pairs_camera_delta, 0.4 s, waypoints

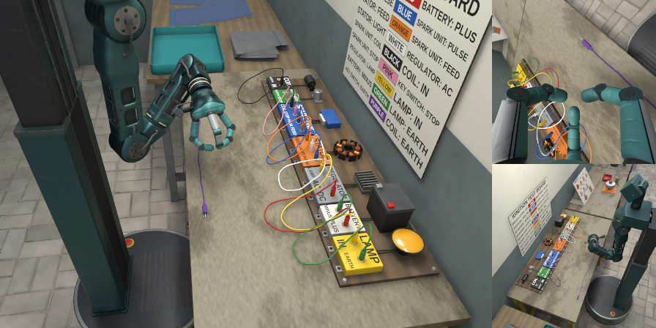R -72 -39 1021, 28 95 11, -21 -5 98, 24, tips 0 -20 136, 18 10 136, -17 10 136. Base. Camera 755, 3 -76 -65

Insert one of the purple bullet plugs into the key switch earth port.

position x=-36 y=+76 z=-21 rotation rx=+1.2 ry=+7.8 rz=+15.3 grip=-1 thumb thumb_x=+0 thumb_y=+0 thumb_z=+1 index index_x=+0 index_y=+0 index_z=+0 middle middle_x=+0 middle_y=+0 middle_z=+0
